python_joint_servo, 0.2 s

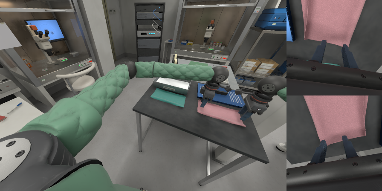R joints 88 59 -90 112 88 -88 -36, 722 -319 813, 1 0 -100, 100 -3 1, 40. L joints 85 18 -86 98 85 -92 -12, 731 -110 815, 0 0 -100, -100 3 0, 40. Torso joints 502. Base. Camera 139 34 1271, 69 34 -64, 44 -90 -1
right.servo_j([1.535, 1.038, -1.570, 1.953, 1.528, -1.540, -0.625])
right.gripper.move(0.040)
left.servo_j([1.487, 0.320, -1.508, 1.714, 1.484, -1.610, -0.216])
left.gripper.move(0.040)
torso.move(0.502)
base.move(0.000, 0.000, 0.000)

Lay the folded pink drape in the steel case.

right.servo_j([1.534, 1.066, -1.572, 2.011, 1.531, -1.541, -0.596])
left.servo_j([1.479, 0.330, -1.506, 1.772, 1.487, -1.617, -0.168])
torso.move(0.500)
